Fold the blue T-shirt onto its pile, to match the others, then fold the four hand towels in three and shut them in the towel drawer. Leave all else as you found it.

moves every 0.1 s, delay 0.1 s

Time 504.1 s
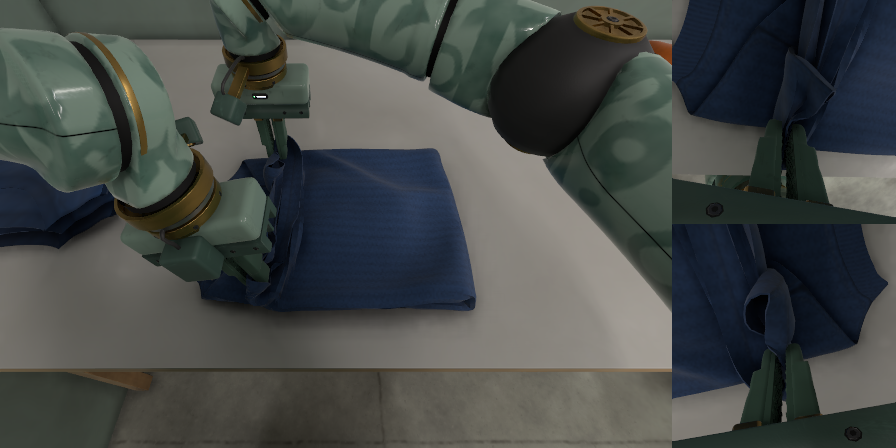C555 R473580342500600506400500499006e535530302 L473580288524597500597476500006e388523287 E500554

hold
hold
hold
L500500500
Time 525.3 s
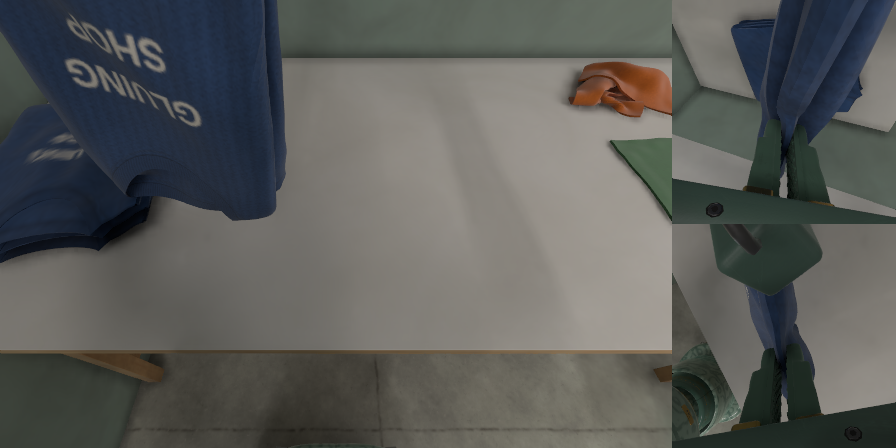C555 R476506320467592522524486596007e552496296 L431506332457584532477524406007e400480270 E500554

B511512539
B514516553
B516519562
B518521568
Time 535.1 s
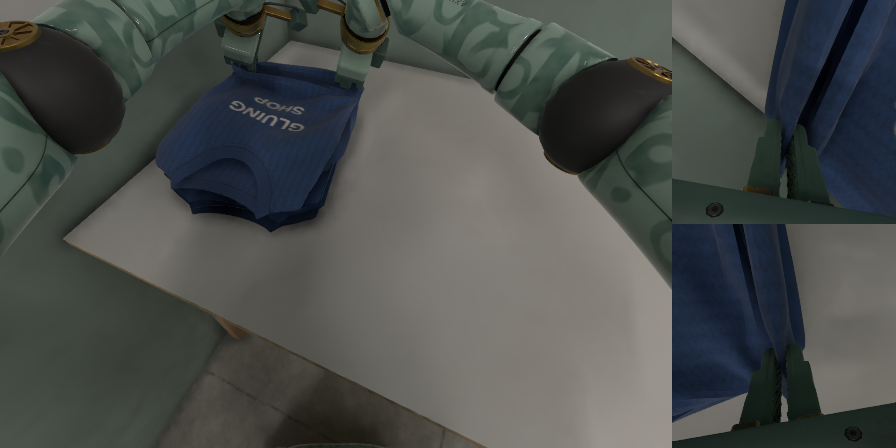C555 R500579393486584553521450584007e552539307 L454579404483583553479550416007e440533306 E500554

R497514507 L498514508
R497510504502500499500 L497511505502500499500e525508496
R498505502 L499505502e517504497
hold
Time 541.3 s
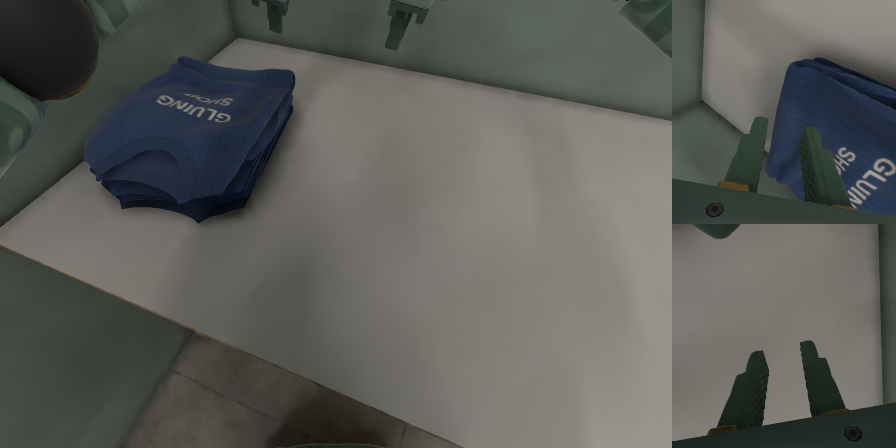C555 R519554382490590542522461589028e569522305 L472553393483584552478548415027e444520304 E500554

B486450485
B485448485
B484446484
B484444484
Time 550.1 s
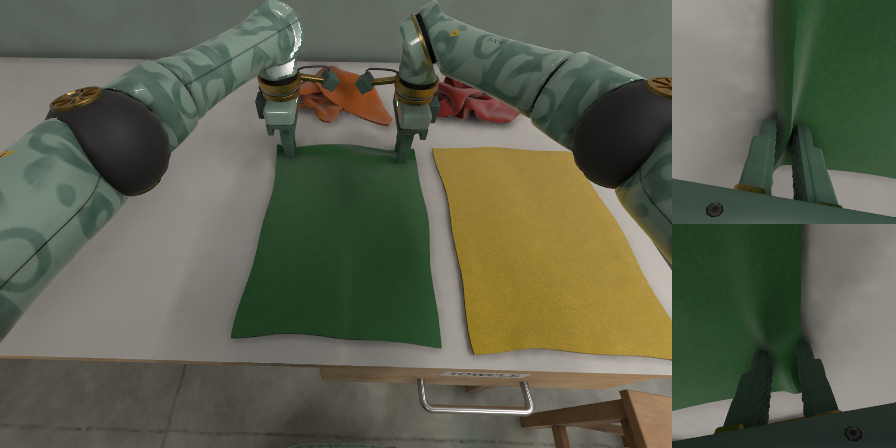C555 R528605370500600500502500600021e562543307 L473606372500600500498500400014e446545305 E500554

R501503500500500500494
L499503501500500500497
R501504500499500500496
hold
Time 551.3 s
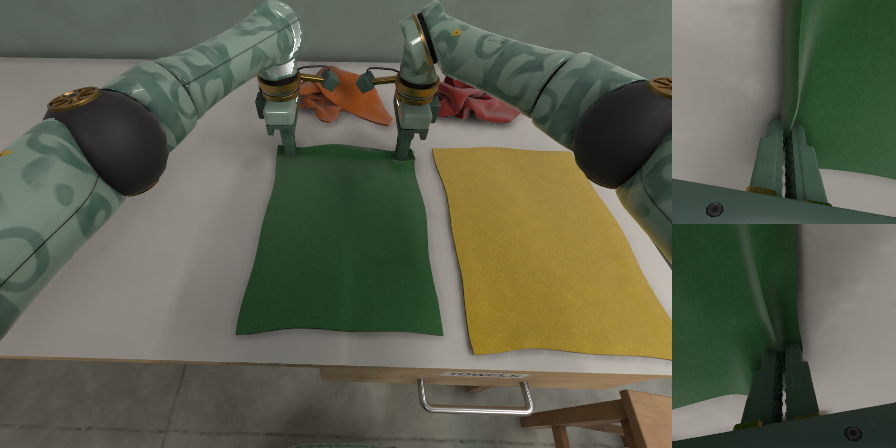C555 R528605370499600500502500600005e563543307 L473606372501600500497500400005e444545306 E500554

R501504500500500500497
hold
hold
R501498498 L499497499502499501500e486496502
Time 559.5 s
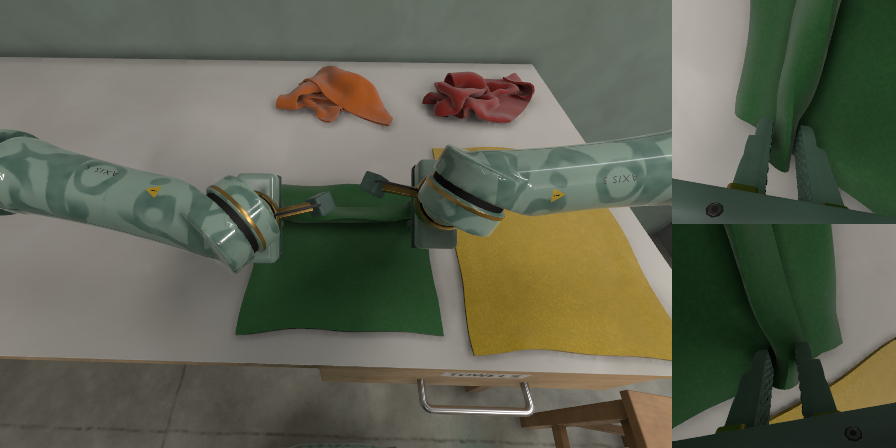C555 R528600329501585552502448585020e598542294 L472600327502577564499564423020e400544297 E500554

R500500494496500500500 L500501494494500500500
R500501491493500500500 L500501491490500500500
R500502488491500500500 L500502489487500500500
R500502487490500500500 L500502488485500501500
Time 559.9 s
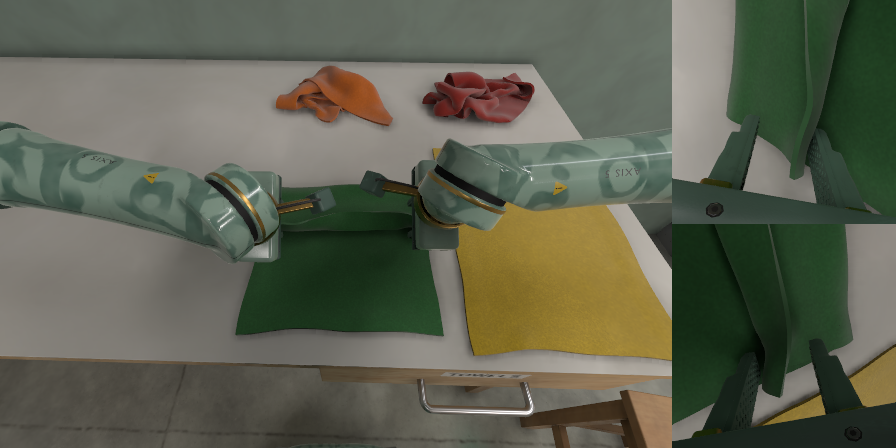C555 R528600326501589545502455589041e598542294 L472601325502583555499555417041e399542297 E500554

R499501487490500500500 L500502486485500501500
R499500486490500501500 L500501484485501500500
R500499484489500501500 L499499484486500500500
R500498481488500500500 L499497482486500500500
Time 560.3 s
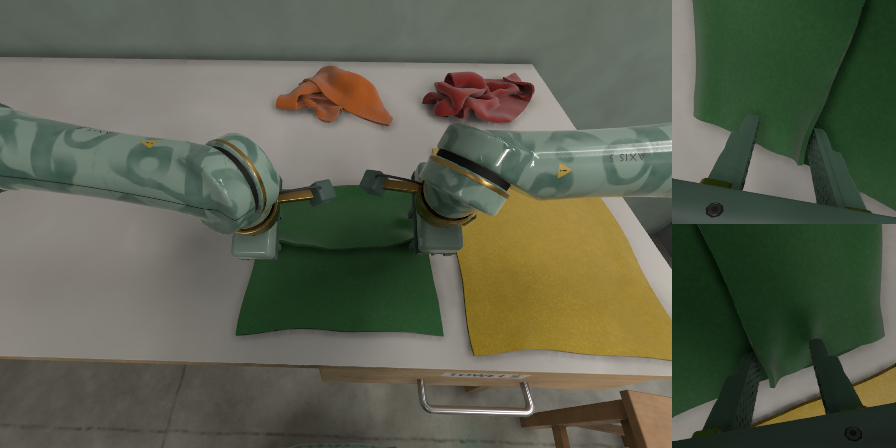C555 R527601320501595532503468595041e598542294 L471602319501593536498536407041e399540297 E500554

R500495479488500500500 L500495480485500500500
R499491476489500500500 L499491478487500501500
R499488474491500500500 L498487475490500501500
R498486470492500500500 L498485472491500500500
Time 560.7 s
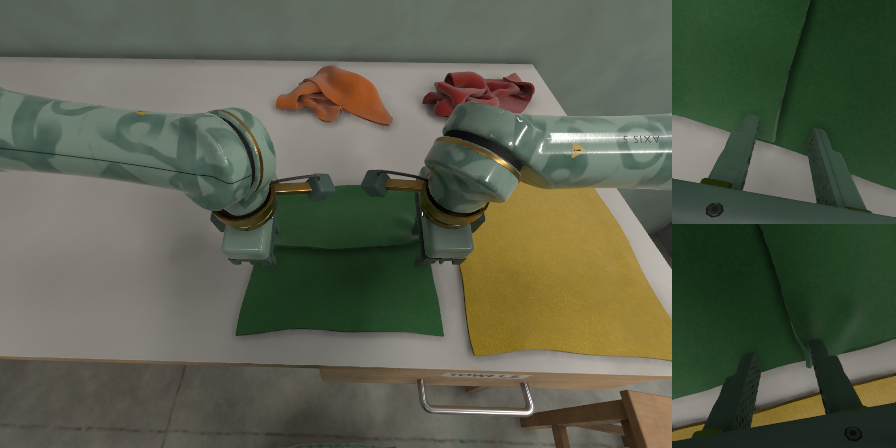C555 R527598311500599515503485599041e598542294 L471599310500599517498517401041e399536297 E500554

R497486468492500500500 L497485470491500500500
R497492468493500500500e498496502 L497490470492500500500
R498498468495500500500 L497498470494500500500
R498504468496500500500 L498504469496500500500
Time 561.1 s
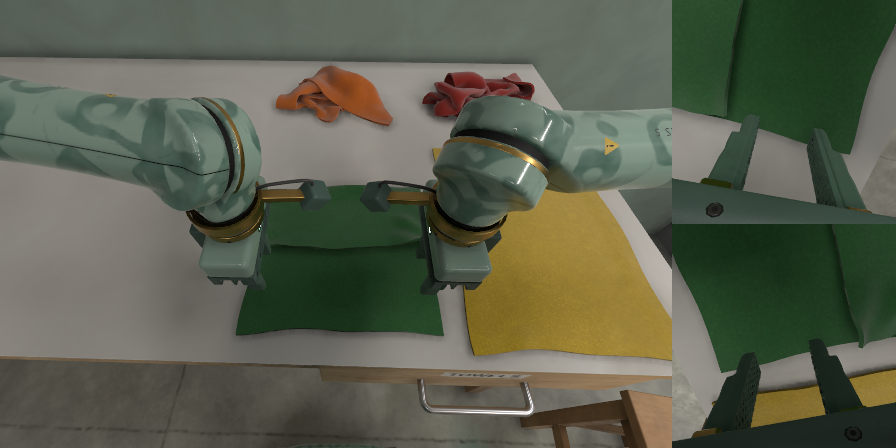C555 R526594297500600505503495600041e598540294 L470594297501600505498505400041e397530296 E500554

R498507470496500500500 L498507469496500501500
R499507475497500500500 L499508474
R499505482498500500500 L499506481498500500500
R499503490 L500502490
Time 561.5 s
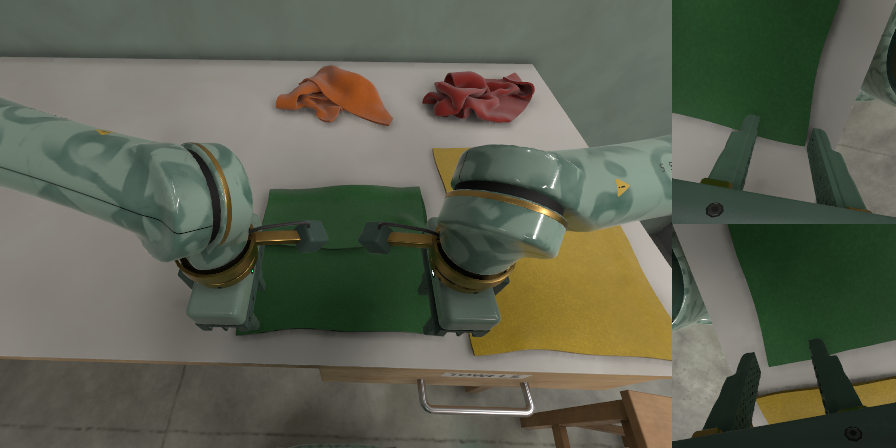C555 R525597286500600501503499600041e597543295 L469597285500600501498501400041e398530297 E500554

L500500496
hold
L500500500
R500499500
hold
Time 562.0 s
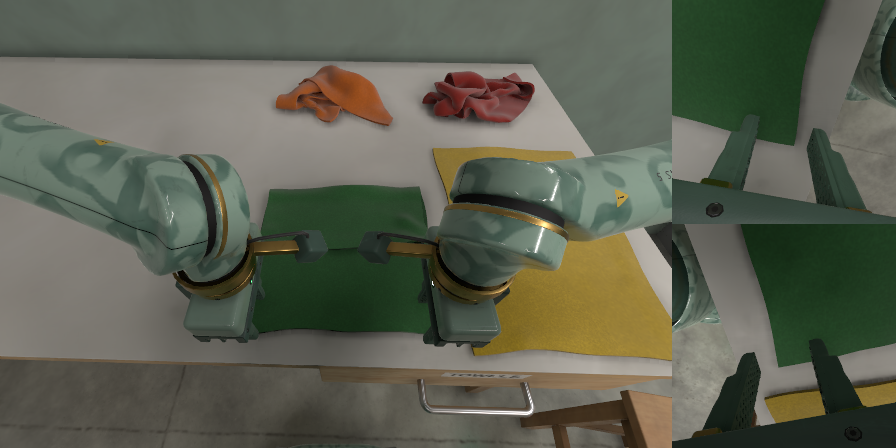C555 R525597284500600500503500600041e596544295 L469597284500600500498500400041e398531297 E500554

R501499500
L500500500
hold
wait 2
R500502500 L500503499
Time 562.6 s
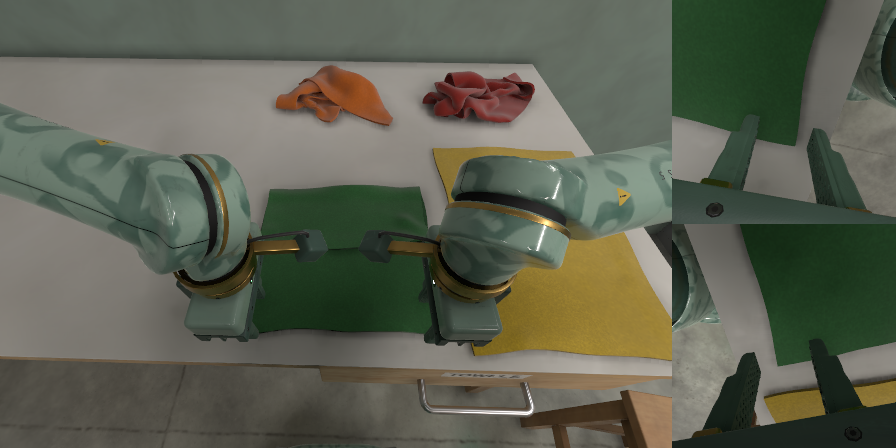C555 R525597284500600500503500600041e596544295 L469597284500600500498500400041e398531297 E500554

R500505500 L500506499
R500509499 L500509500
R500511499 L500512500
R500512499 L500513499
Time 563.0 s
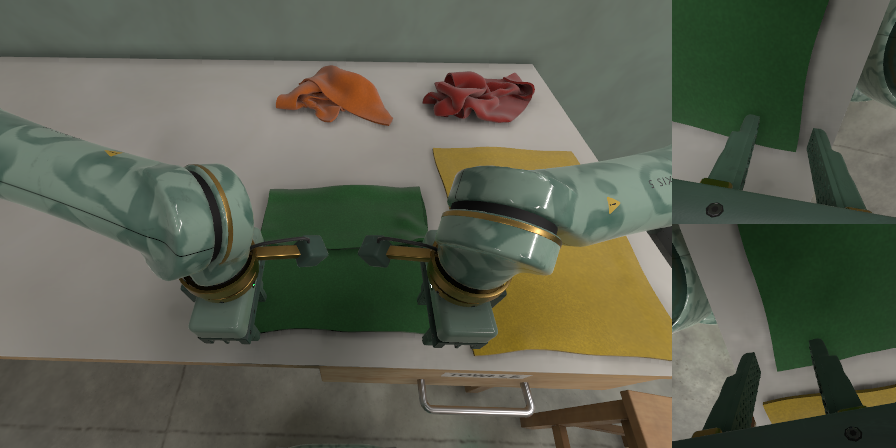C555 R525600284500600500503500600041e597545295 L469601284500600500498500400041e398533297 E500554

R500511500 L501512499
R500509499 L501510499
R500506499 L500507500
R500503500 L500504500
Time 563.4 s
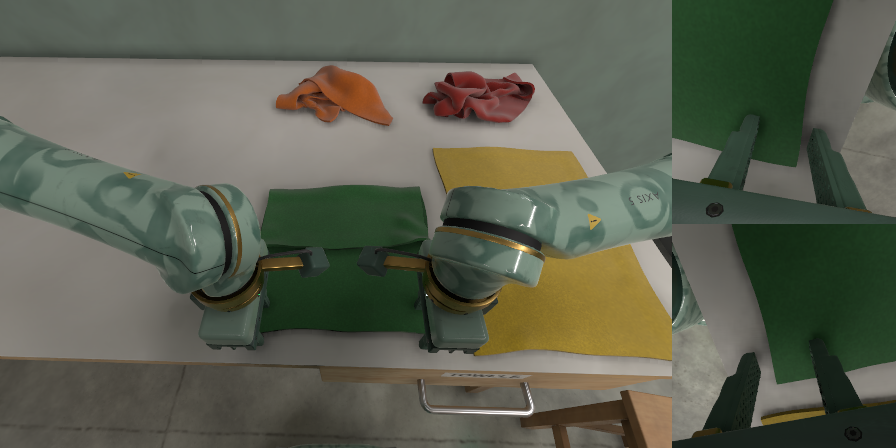C555 R525604284500600500503500600041e597548294 L469605284500600500498500400041e399537297 E500554

R500501500
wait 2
R500501500
R500502500
hold
R500502500
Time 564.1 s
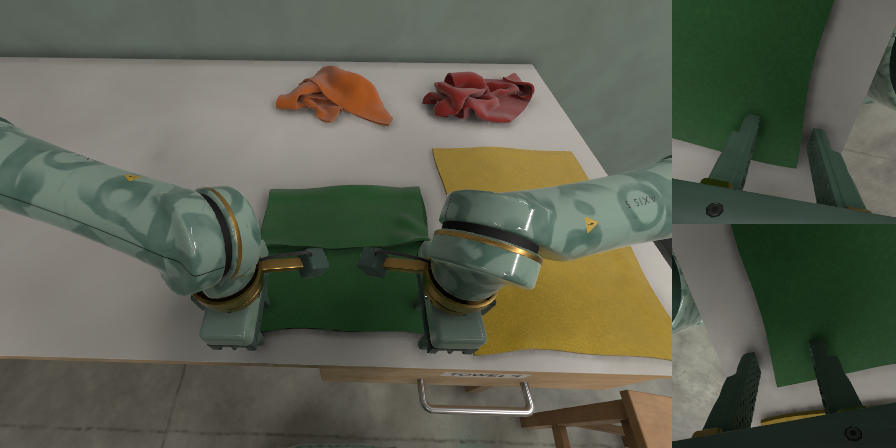C555 R525605284500600501503499600041e597549294 L469606284500600501498501400041e399538298 E500554

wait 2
R500502500499500500493 L500502500499500500493
hold
L500502499499500500493
R500502499499500500493
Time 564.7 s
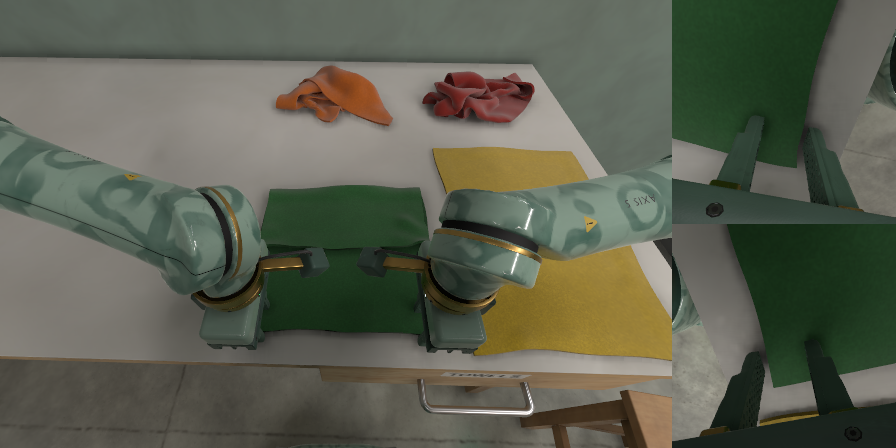C555 R525605284500600501503499600034e597549294 L469606284500600501498501400027e399538298 E500554

L500503498499500500493
R500502498499500500493
L499503498499500500493
R500502499500500500493
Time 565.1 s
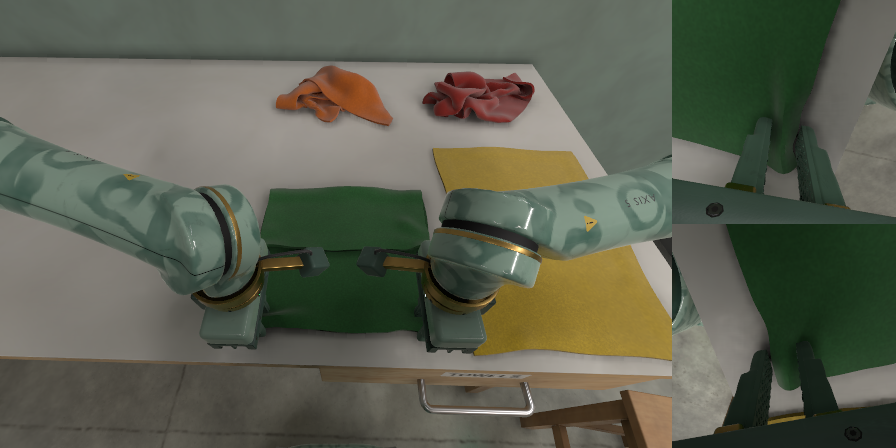C555 R525605284500600500503500600022e597549294 L469605285501600501498501400015e399538297 E500554

L500503498498500501494
R501502499499500500494
L500503498499500500497
R501503499499500500496
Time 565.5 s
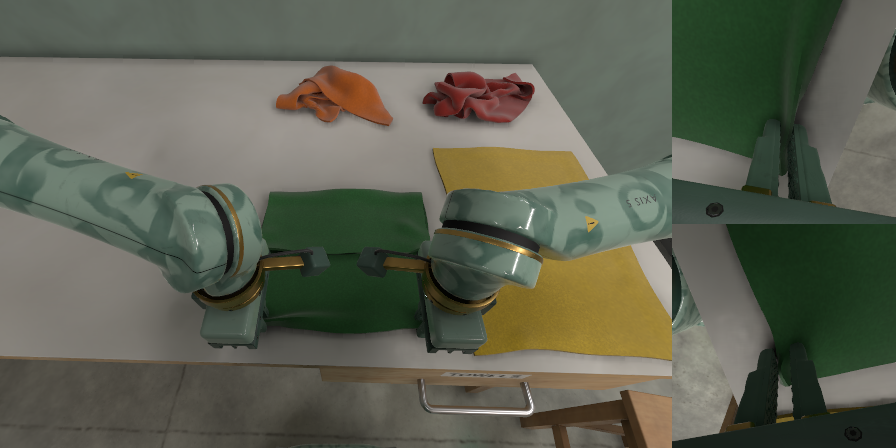C555 R525605284500600500503500600012e597549294 L469605284500600501498501400005e399538298 E500554

L499503499499500500497
hold
R501503499500500500497
R501503499500500500497
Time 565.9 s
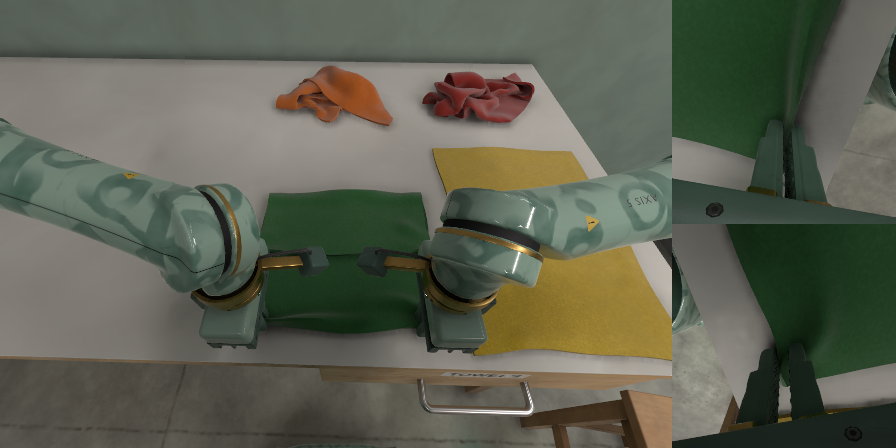C555 R525605284500600501502499600009e597549294 L469605284501600500498500400005e399538297 E500554

R501503499499500499497
hold
R501503499499500500497
hold
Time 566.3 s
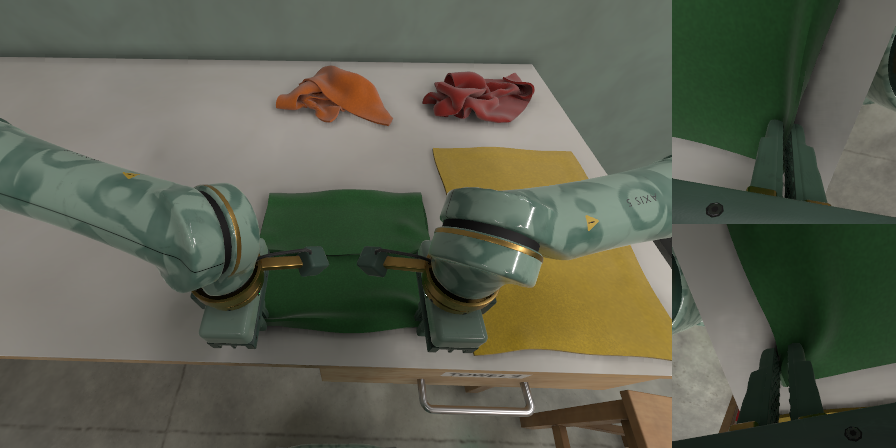C555 R525605285500600500502500600009e597549294 L469605284501600500498500400005e399538297 E500554

R501503499500500499497
hold
hold
R501496500498501500500 L500496500498500501500
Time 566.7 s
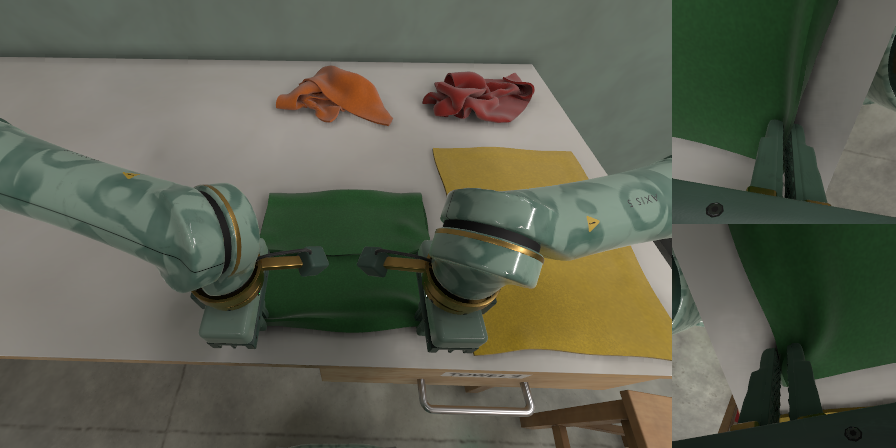C555 R525605285500600501502499600008e597549294 L469605284501600500498500400005e399538297 E500554

R502488503496500500500 L501488502497500501500
R502479506495500500500 L502478505495500500500
R502471508494500500500 L502471507494500500500
R502470510493500499500 L502470511493500500500
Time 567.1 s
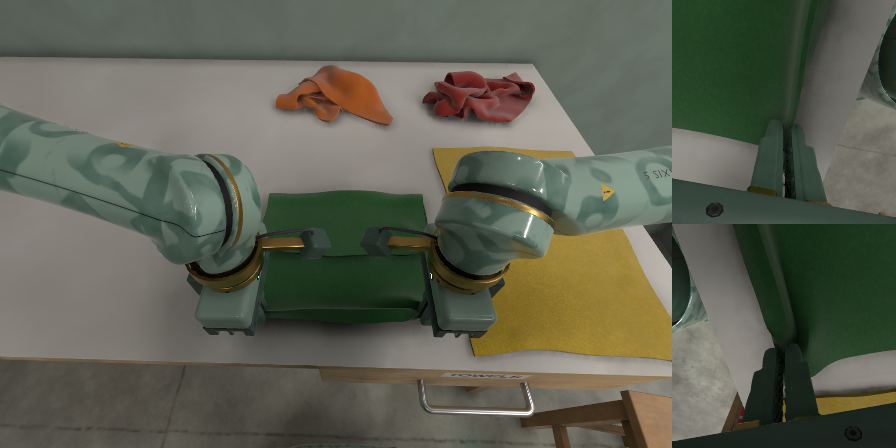C555 R526598286499600495502505600005e598546294 L470599286500600495497495400004e398534297 E500554

R502473515492500499490 L502472514492500501500
R501477520492500500500 L501476519492500501500
R501480524492500500500 L500479523492500500500
R501485527493500500500 L500484526492500500500
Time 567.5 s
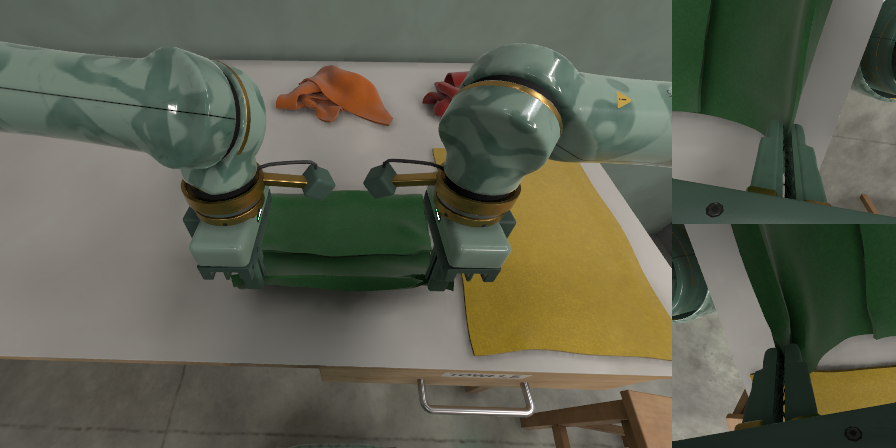C555 R526587294499599484502516599004e598539294 L471587293500599484497484401004e399526297 E500554

R500489528493500500500 L500489528493500501500
R501493530492500500500 L500493530493500501500
R502496531492501500500 L500495530492500500500
R501500530493500500500 L500500530492500500500
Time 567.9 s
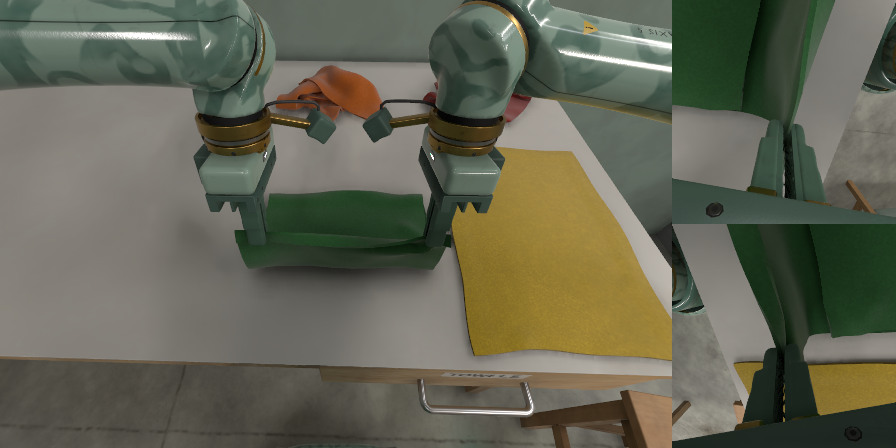C555 R527582306499596472502528596004e595535296 L471583306499596472498472404004e402524298 E500554

R501504530493500499500 L500504531493500501500
R501508530493500499500 L500508530493500501500
R501512528493500500500 L500511528492500500500
R501516526492500500500 L500516526492500500500
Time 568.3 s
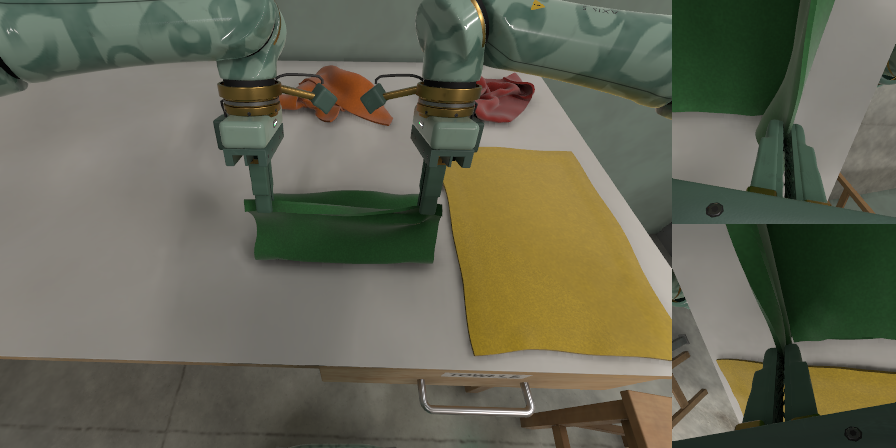C555 R527584320499592461502539592004e588533300 L471585319499592461497461408004e409526301 E500554

R501519524492500500500 L500520524492500501500
R500523520492500500500 L500524519492500501500
R500525514491500499500 L500525514492500501500e526527505
R500522509493500499500 L500522509493500501500e522531503
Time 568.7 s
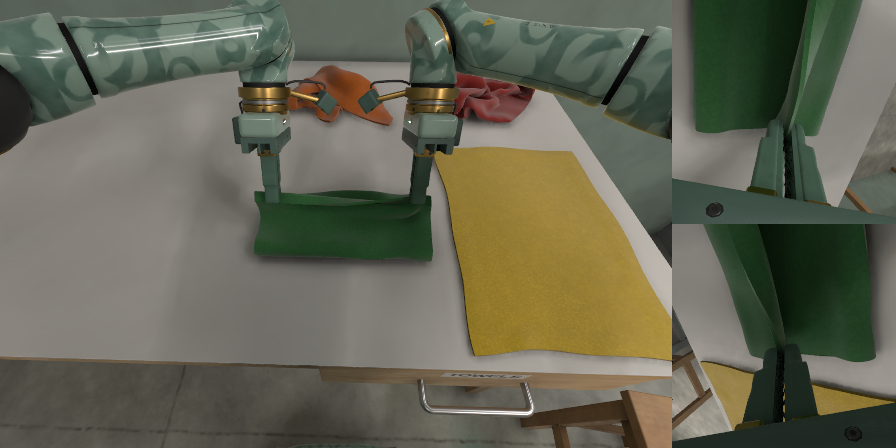C555 R527593329498586449502551586004e578536304 L471593328499586449497449414004e420533305 E500554

R500516505495500500500 L500518506495500501500e517528500
R501509502 L500511502497500501500e510517499
hold
L500500499500500500500
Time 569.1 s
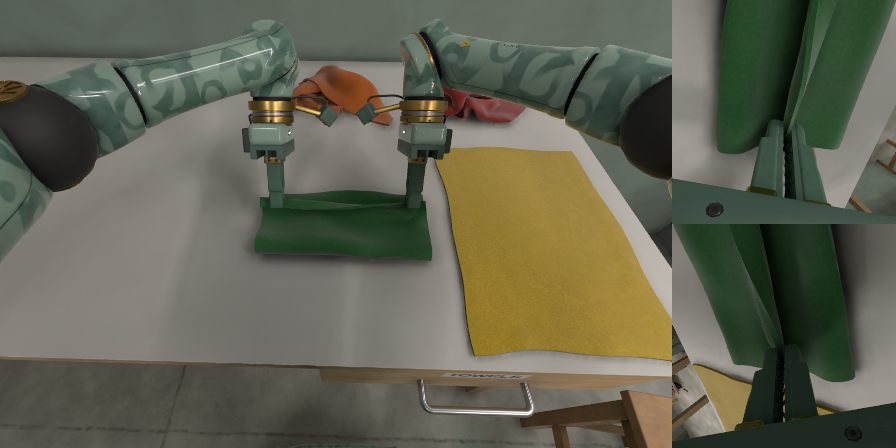C555 R527599332498583444502556583004e570539305 L471600331499582443498443418004e428544305 E500554

hold
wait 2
R500500498
hold
hold
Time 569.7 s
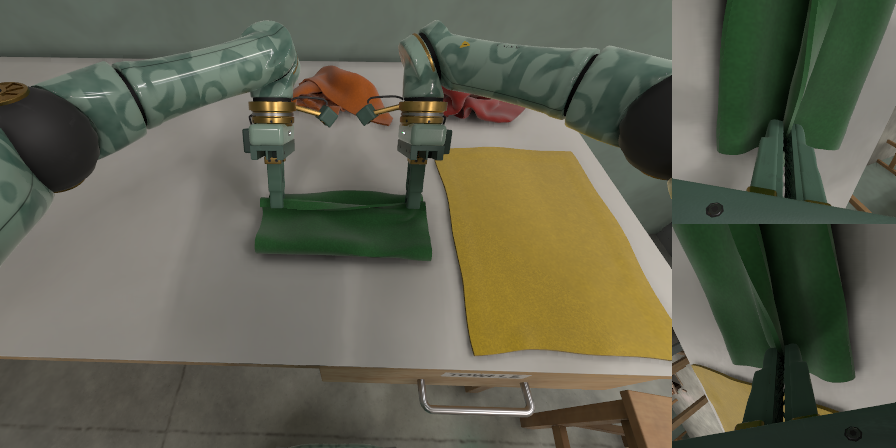C555 R527599332498583444502556583004e571540305 L471600331499583444498444417004e428544305 E500554

hold
R500500499499499500516 L499499499500500500516
hold
hold
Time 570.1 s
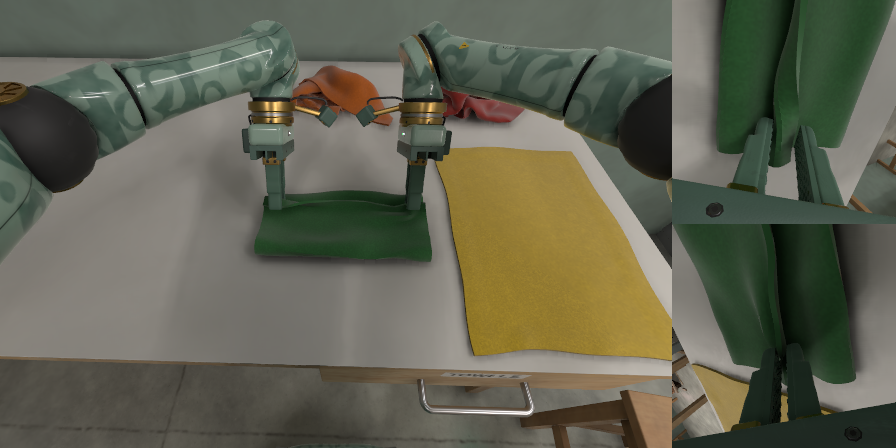C555 R527599331498582443502557582020e570540305 L471600331499583444498444417020e427544305 E500554

hold
hold
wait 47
R500500502503500499521 L500500502503500500521
R500501506507500499500 L501501505506500500500
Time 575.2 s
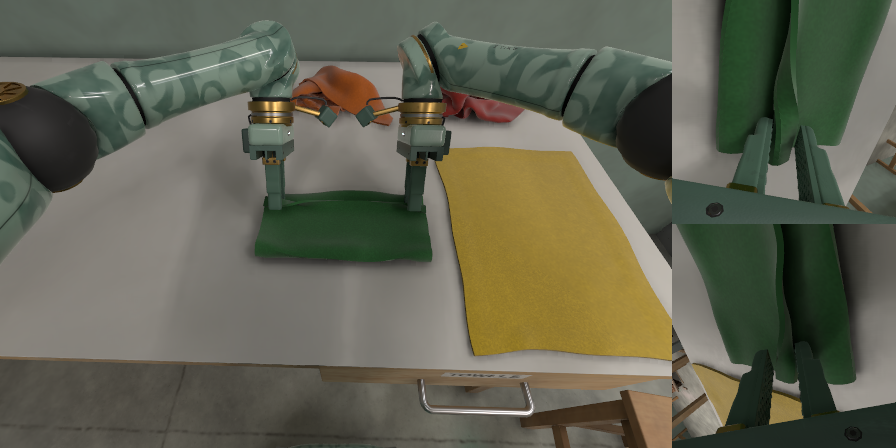C555 R527599331498582443502557582020e570540305 L471600331499583444498444417020e427544305 E500554

R500501509511500500500 L501502509510500500500
R501502512513500500500 L500502513513500500500
R501501515514501500500 L500501515515500500500
R500501516515500500500 L500501515515500499500
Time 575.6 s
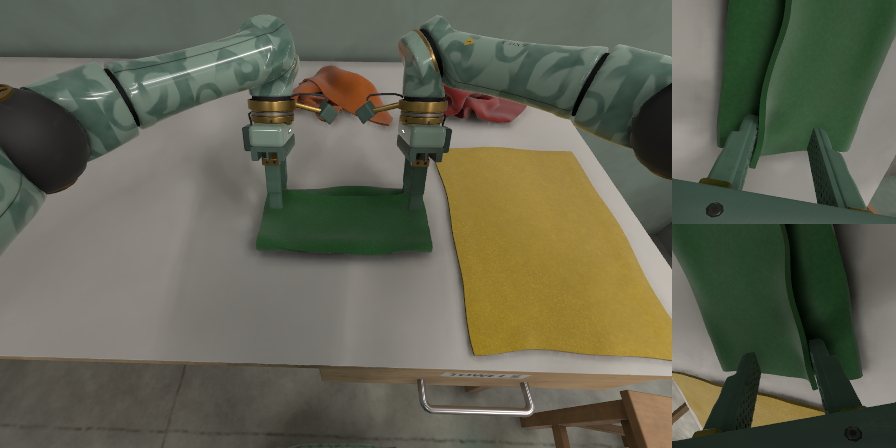C555 R528600335499590456502544590041e573539305 L471601335498589455498455411041e425545305 E500554

R500499517515500500500 L500499517515500499500
R500497518515500500500 L500497518515500500500
R501494518514500500500 L501494518514500500500
R501491516512500500500 L501490516512500499500
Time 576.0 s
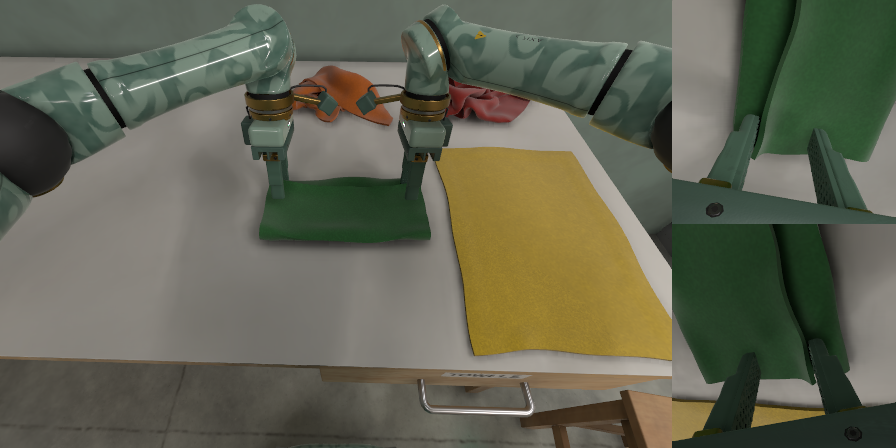C555 R528599344499598479502521598041e578538304 L472600343499598479498479402041e420545304 E500554

R500483513510500500500 L501483514510500499500
R500476512508500499500 L500475513508500500500
R501470511507500499500 L501468512507499500500
R500468510507500500500 L501466511507500500500
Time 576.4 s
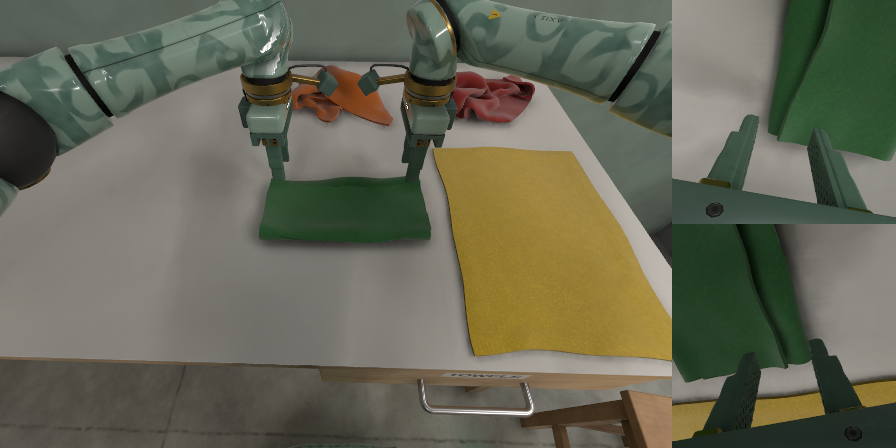C555 R528593349500600491502509600041e579535303 L472594349500600491497491400041e419542304 E500554

R500473508506500500500 L501472509506500500500
R500481506504500500500 L500480506504500500500
R500490503 L500490503
hold
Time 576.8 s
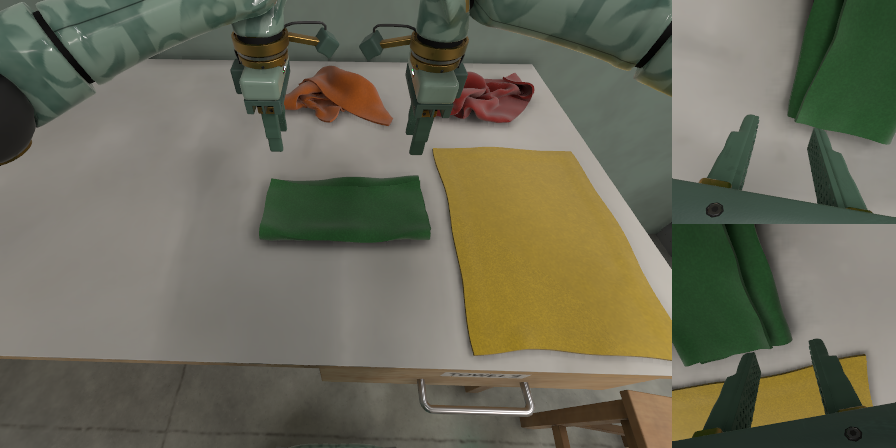C555 R528582353500600500502500600041e579528303 L472582353500600500498499400041e419535305 E500554

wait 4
L500499499
hold
hold
hold
B500497499
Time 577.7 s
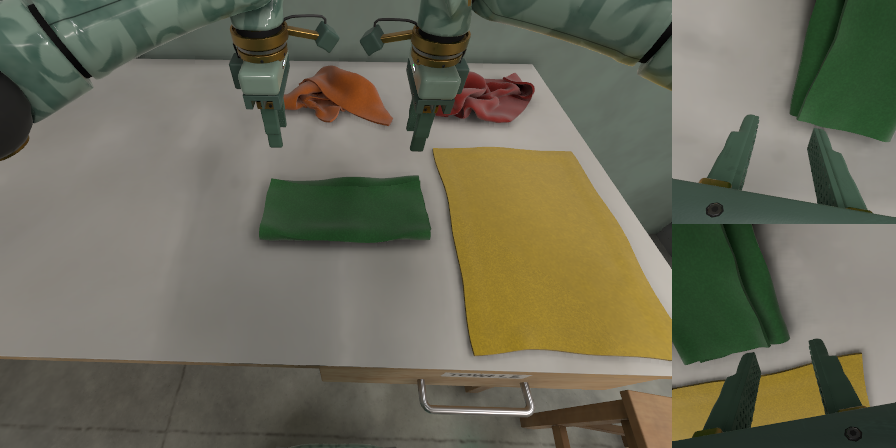C555 R528581353500600500502500600041e579528303 L472581354500600500498500400041e419535305 E500554

B501487496
B502474493
B502461489
R503500500 B502451486
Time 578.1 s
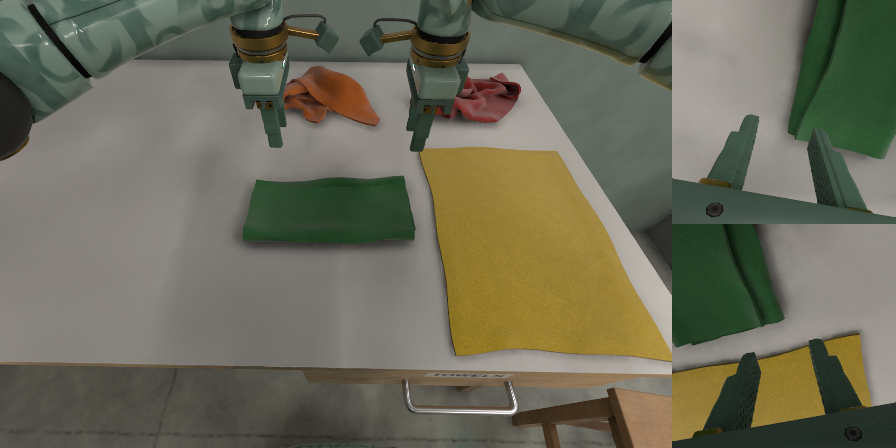C555 R528581353500600500502500600041e577528303 L472581354500600500498500400041e417535304 E500554

B503443484
B503439483
B503438483
B503440483
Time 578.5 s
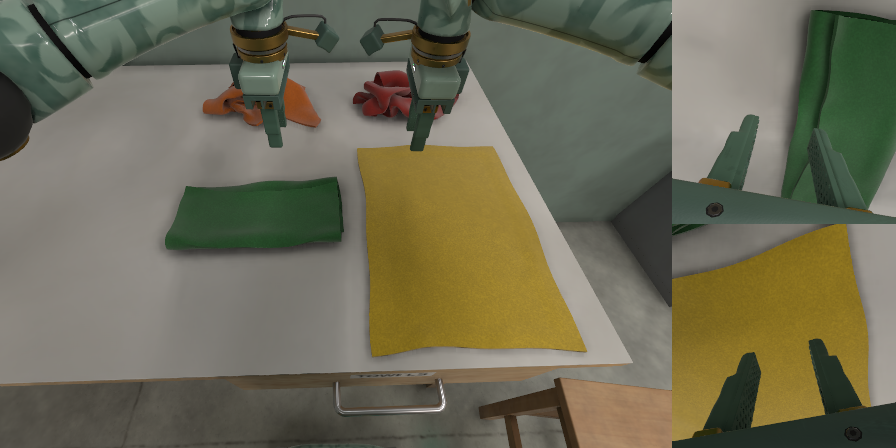C555 R528581353500600500502500600041e575528303 L472581354500600500498500400041e415534304 E500554

B503447485
B502456488
B502468491
B501482494
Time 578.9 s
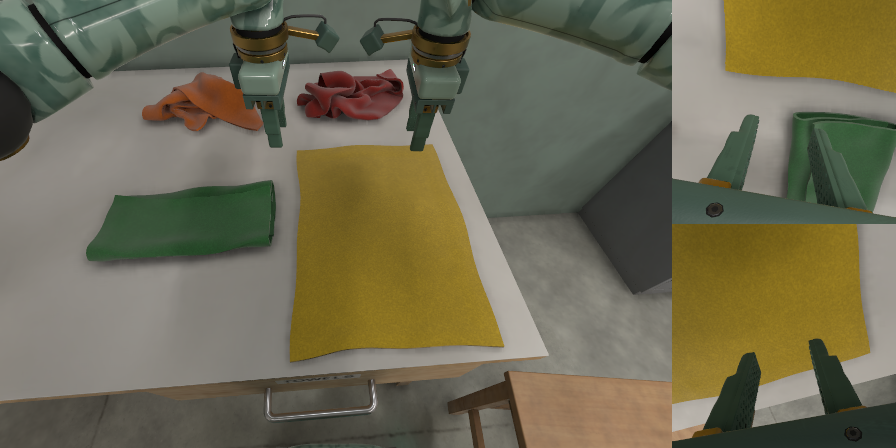C555 R528581353500600500502500600041e577528303 L472581354499600500498500400041e417534304 E500554

hold
hold
hold
hold
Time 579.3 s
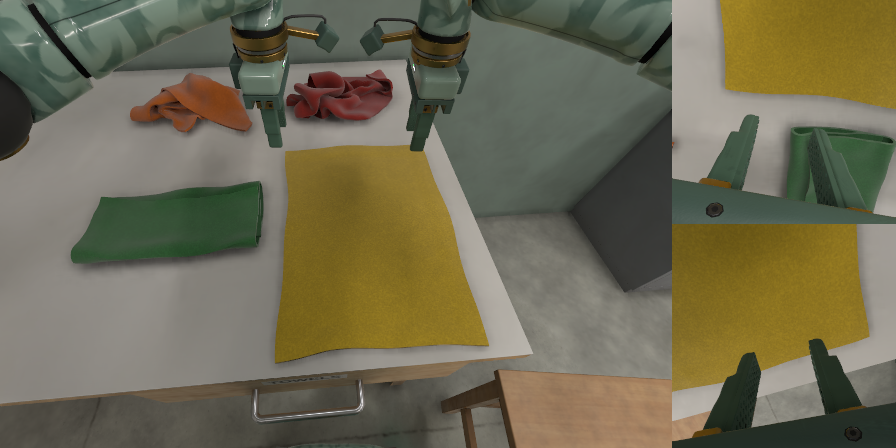C555 R528581353500600500502500600041e580528303 L472581354500600500498500400041e420534305 E500554

hold
hold
hold
hold
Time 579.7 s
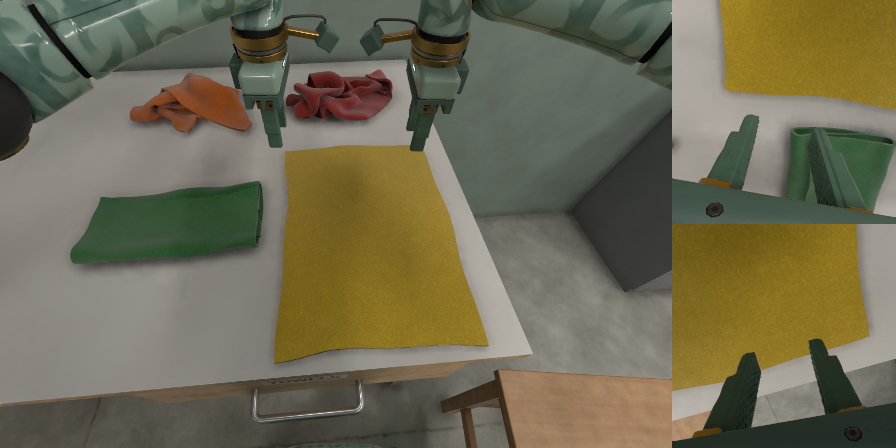C555 R528581353500600500502500600041e579528303 L472581354500600500498500400041e419535305 E500554

hold
R501503504500499500500 L501503503500499500500
R502508509500498500500 L502508507500498500500
R503514515500498500500 L504513511500498500500
R504517519500497500500 L505516515501497500500
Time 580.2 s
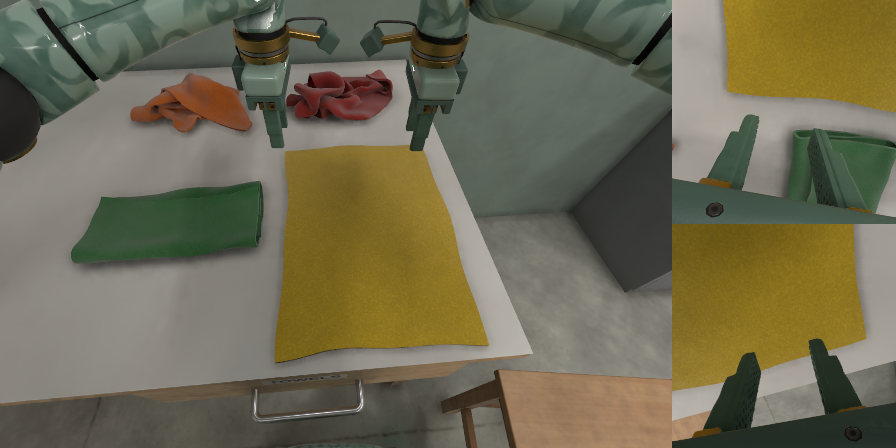C555 R528583356500600500501500600041e578529303 L473583355500600499499499400041e421536305 E500554

R505518520500496500500 L506518516501496500500
R505518521501496500500 L505518516500496500500
R505518521501496500500 L505518516500496500500
R504517520501497500500 L505518516501496500500
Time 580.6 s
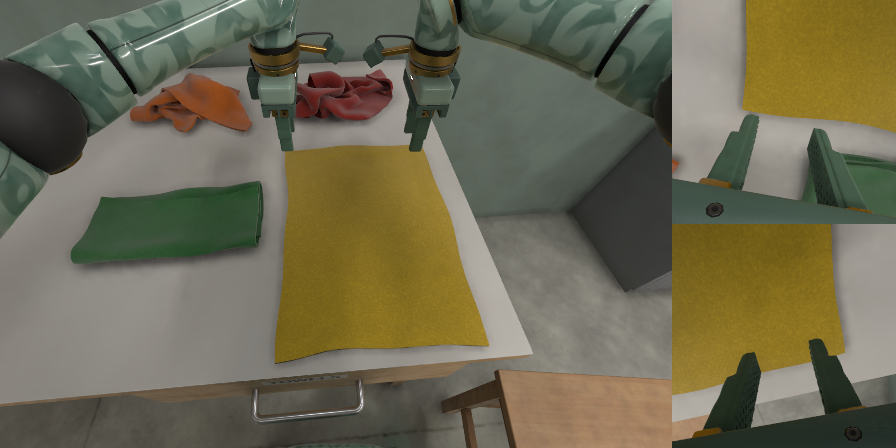C555 R531591364500600499496501600041e572533305 L475590362500600499504499400041e429540306 E500554

R503514516501497500500 L504514513
R502510512 L503510509501498500500
R501505506 L502504505
hold
